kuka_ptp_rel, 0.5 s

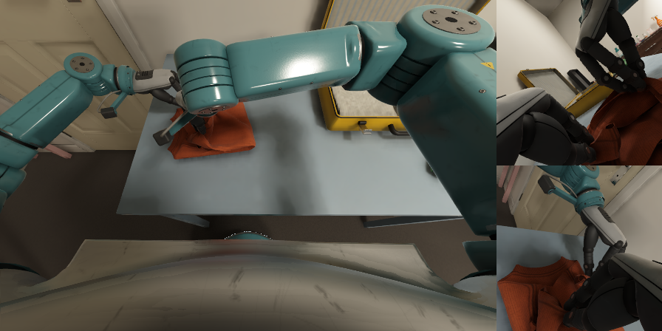R joints 103 2 -90 107 52 -79 74, 451 124 68, 0 0 -100, 82 57 0, 0, tips 15 38 125, 22 50 126, 4 49 127. L joints 61 52 -49 87 132 -58 -70, 549 169 47, 3 -58 -81, -21 79 -58, 0, tips 15 -37 126, 22 -51 126, 4 -53 127. Torso joints 161. Base. Head 1 66. Camera 195 1 408, 41 0 -91, 1 -100 0

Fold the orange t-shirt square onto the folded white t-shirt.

R: PTP_REL {A1 1.06, A2 -3.86, A3 -0.20, A4 -2.45, A5 2.52, A6 -1.21, A7 -3.31}
